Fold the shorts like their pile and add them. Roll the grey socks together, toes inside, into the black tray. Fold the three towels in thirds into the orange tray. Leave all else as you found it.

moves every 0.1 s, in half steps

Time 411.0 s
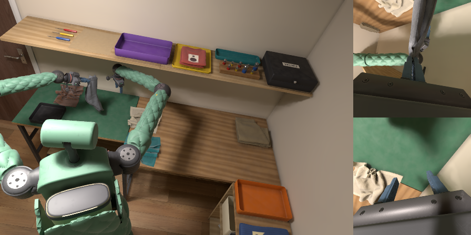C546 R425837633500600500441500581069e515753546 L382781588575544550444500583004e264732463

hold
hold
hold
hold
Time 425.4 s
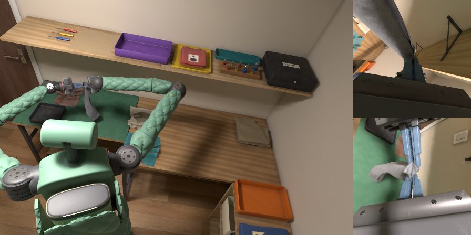C546 R384781574449565556471426560005e538736534 L378779574589514544490412547004e253792451

hold
hold
hold
hold
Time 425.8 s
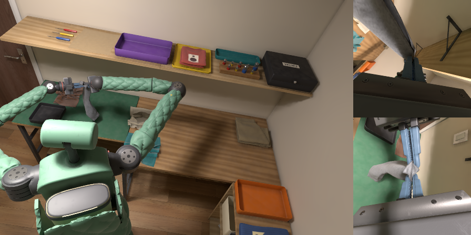C546 R384781575449565556471426560005e538736534 L378779574589514544490412547004e253792451

hold
hold
hold
hold
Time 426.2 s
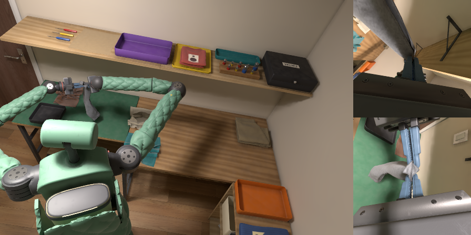C546 R384781575449565556471426560005e538736534 L378779574589514544490412547004e253792451

hold
hold
hold
hold
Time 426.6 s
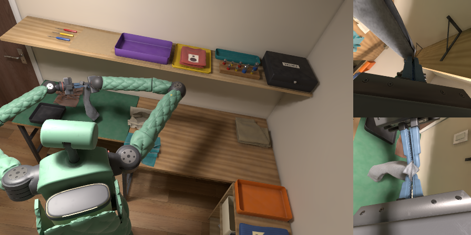C546 R384781575449565556471426560005e538736534 L378779574589514544490412547004e253792451

hold
hold
hold
hold
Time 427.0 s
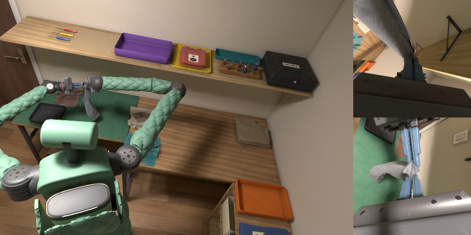C546 R384781575449565556471426560005e538736534 L378779574589514544490412547004e253792451

hold
L500496498500500500540
hold
hold
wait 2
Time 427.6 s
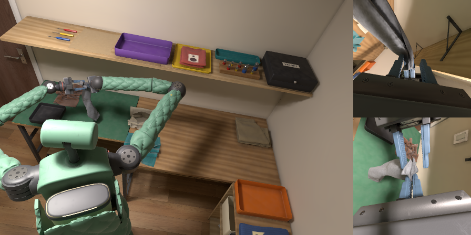C546 R384781575449565556470426560005e538736534 L378779574589514544490412547044e253792451

L499498496
hold
hold
hold
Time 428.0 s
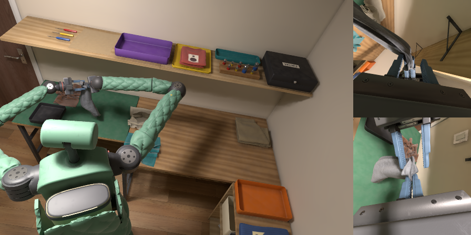C546 R384781575449565556470426560005e538736534 L378779574589514544490412547044e253792451

hold
L497496495
L495494493
L491494492498500498500
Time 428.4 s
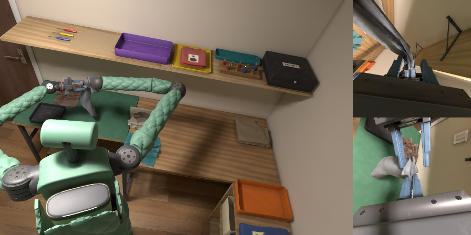C546 R384781575449565556470426560005e538736534 L378779574589514544490412547044e253792450

L489494492496500497500
L488496490496498497500
L488494490494498497500
R499498496502500500500 L488496490493500495500
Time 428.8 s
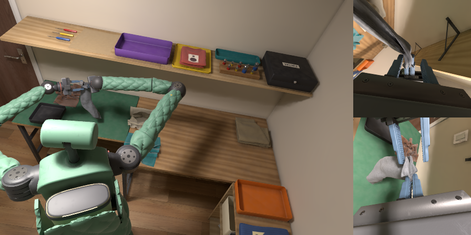C546 R384781575449565556470426560005e538736534 L375779572589513544488414550044e251792448

R499498496506502501500 L489494492493500495500
R500498498510504502500 L489496492491498494500
R498496498511504504500 L491494492491498494500
R499498496511504504500 L491496494489498494500
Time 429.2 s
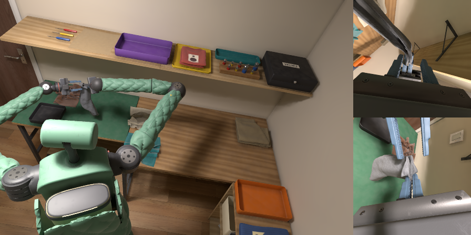C546 R384781575450561561473422556005e538738535 L373778571589512544484419556044e250793446

R499498496514504503500 L491496496489498494500
R501496496514504503500 L491498496487498493500e502502502
R498496498513506505500e488508508 L493498497485498491500e503502505
R498496498513506505500 L493498497481498490500e505506505
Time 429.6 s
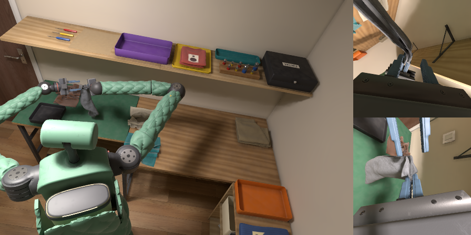C546 R384781574450555567476417550005e537739535 L371779571589512544479424562044e249791445

R499496496514504503500 L491500496480498488500e504504503
R501498496514504503500 L490500498476498487500e502500502
R500498498513506505500 L492500499474496487500
R500498498513504505500 L494500497472496485500
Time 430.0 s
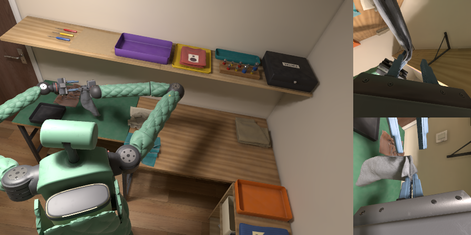C546 R384781574452545575481411542005e536741536 L369779571589511544471440575044e248789444

R501496496514504503500 L493500497470496484500
R501496496514506503500 L493502497468496484500e507516505
R500496498513506505500 L492500499467496482500e507520505
R500498498515504505500 L494502499467496482500e507520505
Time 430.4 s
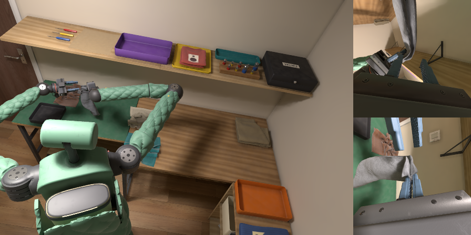C546 R384781574454537581485407534005e534744538 L368780571589510544462464585044e247790443

R500498498515504505500 L494500499467496482500e509524506
R500496498513504505500 L494502497466496484500
R500496498514506503500 L496502497466496484500e507516505
R500496498514506503500 L496498497468498484500
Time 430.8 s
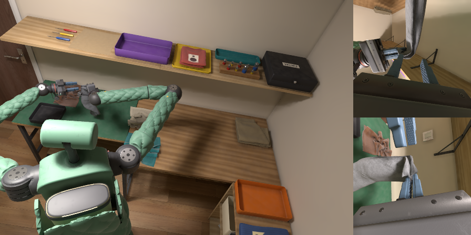C546 R384781574455527585488404524005e533747539 L366781571589510544456492590044e247791442

R500496498513504505500 L496502497469498482500e509522506
R500496498513502507500 L496500497470496484500e509522506
R500498498513502507500 L500500498472496485500e511524508
R500496498515500507500 L500498498474498485500
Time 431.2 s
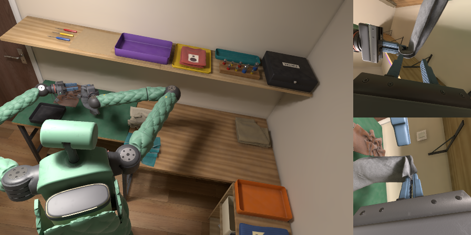C546 R384781575457517588493402516005e531750540 L366782571589509544455518588044e248793442

R500496498515500507500 L500498498474498487500
R500498498513500507500 L500498498476498487500
R500496498513500507500 L501498496476498487500
R500496498515500507500 L501498496476498487500
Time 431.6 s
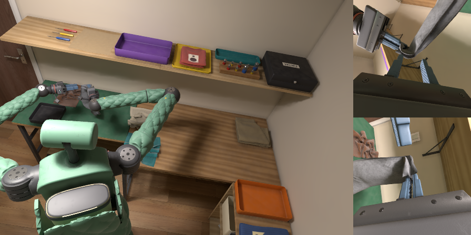C546 R384781575456506590497400506005e531754540 L366782571590508544457539581044e247792442

R500496498515500507500 L500496498476498487500
R500498498513500507500e487514506 L500498498476498487500
R500496498513500507500 L500498498476498487500
R501496496513500507500 L501498496476498487500
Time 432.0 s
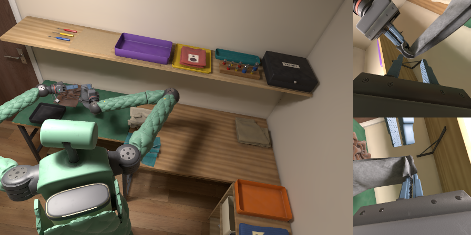C546 R384781575456495590502400496005e530757541 L366782571590507544461557572044e247789442

R501498496513500507500 L501498496476498487500
R500496498515500507500 L500496498476498487500
R500496498515500507500 L500496498478498488500
R501498496513500507500 L500498498478498488500
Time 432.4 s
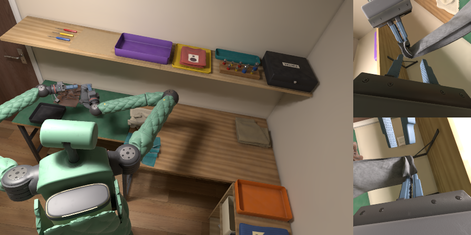C546 R384781575456486589506401487005e530761541 L366782571590506544465571561044e246787442

R501498496513500507500 L503498496478498488500
R501496496515500507500 L503498496478498488500
R501498496513500507500 L500498498478498488500
R501498496511500506500 L500496498478498488500
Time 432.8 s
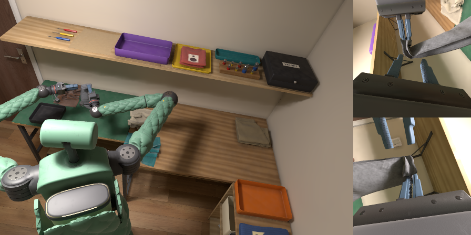C546 R384781574457474587511403477005e529765542 L366783571590505544473585545044e246786442

R500496498509500504500e489506506 L500496498479500490500
R500496498506500501500 L500496498483500493500
L500496498487498493500
R501496496502500502500 L501494496493500495500
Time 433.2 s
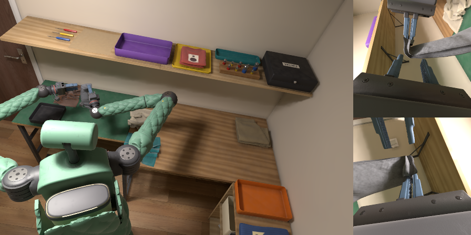C546 R384781575458470586513405473005e528765542 L366782571590505544478592533044e245784442

L501498496496500497500
hold
hold
hold
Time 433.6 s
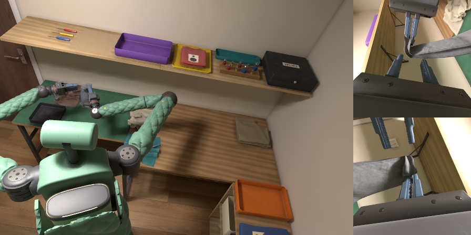C546 R384781574458469585514405472005e528765542 L366782571590505544479593532044e245784442

hold
hold
L503496496
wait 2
L501496492500500500516
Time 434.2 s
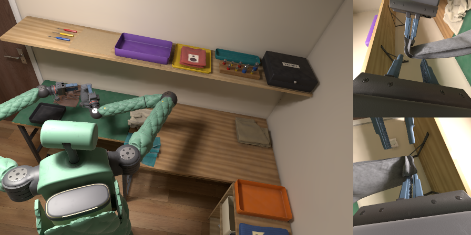C546 R384781574458469585514405473005e528765542 L366782571590505544479593532044e245784442

L503494486
L504494476
L508494469
L510494467
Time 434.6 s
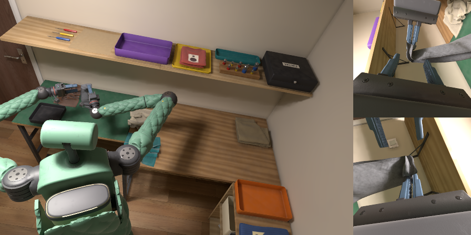C546 R384781574458469585514405472005e528765542 L367782566590505544479593532060e244783439

L513492472
L516494479
L521496488
L524498500
